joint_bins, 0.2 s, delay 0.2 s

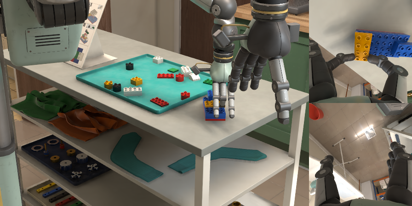R joints 3 130 -11 106 -70 36 17, 383 -553 344, 0 0 -100, 0 100 0, 126, tips 0 -75 145, 23 74 147, 0 74 147, -23 74 147. L joints 90 9 -113 72 -68 7 46, 580 46 52, -1 0 -100, 30 95 0, 25, tips 0 24 129, 23 -96 134, 0 -19 131, -23 -97 134. Torso joints 816. Base. Camera -42 -1297 702, 26 88 -40, 96 -29 -1

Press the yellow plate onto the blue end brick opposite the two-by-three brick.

128 128 128 128 128 128 128 255 128 128 128 128 128 128 128 128 128 128 128 128 128 128 128 128 128 128 128 46 128 128 128 128 127 127 128 128 128 128 128 128 128 128 128 128
